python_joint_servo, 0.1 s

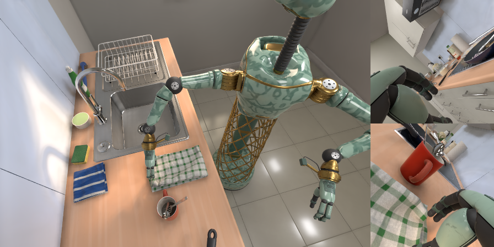R joints 113 70 20 65 12 -24 -89, 441 -453 950, 18 3 -98, 97 15 18, 49, tips 13 8 105, 17 69 105, 3 71 106. L joints 82 63 77 121 -3 50 -82, 494 178 1041, 57 -10 -82, -82 7 -57, 40, tips 13 -13 105, 18 -66 105, 4 -66 105. Torso joints 774. Camera 691 -212 1771, -54 -16 -83, -22 98 -4
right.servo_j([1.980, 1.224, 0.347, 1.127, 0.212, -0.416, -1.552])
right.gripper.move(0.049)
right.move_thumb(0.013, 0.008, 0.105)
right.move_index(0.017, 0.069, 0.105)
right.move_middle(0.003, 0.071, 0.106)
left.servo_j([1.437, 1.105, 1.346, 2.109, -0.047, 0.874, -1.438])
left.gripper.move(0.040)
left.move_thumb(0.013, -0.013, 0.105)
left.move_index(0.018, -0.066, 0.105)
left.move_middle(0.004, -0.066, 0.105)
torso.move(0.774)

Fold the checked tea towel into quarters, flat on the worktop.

right.servo_j([1.864, 1.214, 0.452, 1.070, 0.258, -0.456, -1.626])
right.gripper.move(0.028)
right.move_thumb(0.013, 0.018, 0.105)
right.move_index(0.018, 0.057, 0.105)
right.move_middle(0.003, 0.059, 0.106)
left.servo_j([1.437, 1.106, 1.346, 2.110, -0.048, 0.874, -1.438])
